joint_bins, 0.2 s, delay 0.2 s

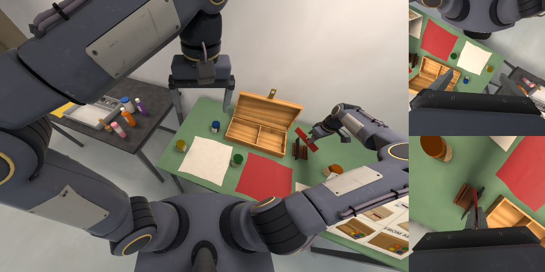R joints 64 45 42 67 -48 70 -38, 444 -585 158, 0 0 -100, -31 95 0, 4. L joints -53 17 0 71 -13 108 51, 309 3 540, 0 0 -100, 0 100 0, 110. Torso joints 586. Base. Head 0 55. Camera 44 -3 788, 57 0 -82, 0 -100 0

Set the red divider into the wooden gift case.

118 132 131 132 122 127 104 0 128 128 128 128 128 128 128 255 128 128 128 128 128 128
